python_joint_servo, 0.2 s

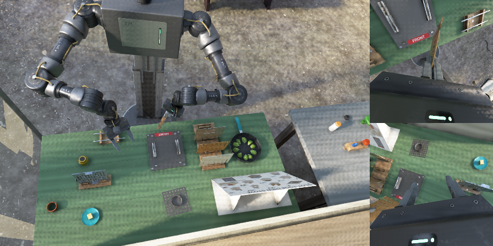R joints 74 26 -81 105 -63 -32 -66, 574 -55 318, 43 38 -82, 66 -75 0, 70. L joints 56 36 -77 128 -80 -23 -27, 348 138 219, -3 -32 -95, -32 -89 32, 2. Torso joints 945. Base. Camera 1062 110 1460, -48 9 -87, -1 99 11
right.servo_j([1.288, 0.453, -1.413, 1.839, -1.097, -0.562, -1.146])
right.gripper.move(0.070)
left.servo_j([0.983, 0.635, -1.351, 2.230, -1.393, -0.404, -0.472])
left.gripper.move(0.002)
torso.move(0.945)
base.move(0.000, 0.000, 0.000)

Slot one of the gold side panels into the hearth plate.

right.servo_j([1.288, 0.454, -1.413, 1.841, -1.098, -0.562, -1.145])
left.servo_j([1.112, 0.485, -1.523, 2.140, -1.395, -0.465, -0.212])
left.gripper.move(0.000)
